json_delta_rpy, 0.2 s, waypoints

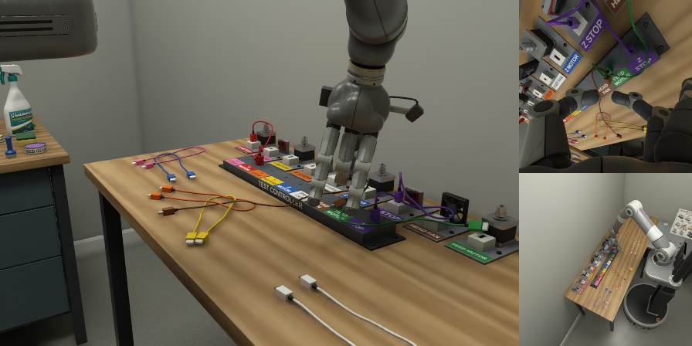R 550 -158 92, 5 23 -97, -81 -56 -17, 19, tips 0 -23 158, 30 124 157, 0 20 160, -30 122 159. Base. Camera -84 -749 378, 57 76 -31, 80 -60 -1

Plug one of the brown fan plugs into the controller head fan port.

{"arm": {"position": {"x": 3.0, "y": -0.3, "z": -2.0}, "rotation": {"roll": 0.0, "pitch": 10.6, "yaw": 8.5}, "thumb": {"thumb_x": 0.0, "thumb_y": -0.2, "thumb_z": -0.2}, "index": {"index_x": 0.0, "index_y": 0.1, "index_z": -0.1}, "middle": {"middle_x": 0.0, "middle_y": -0.1, "middle_z": 0.1}, "ring": {"ring_x": 0.0, "ring_y": 3.6, "ring_z": -3.5}}}
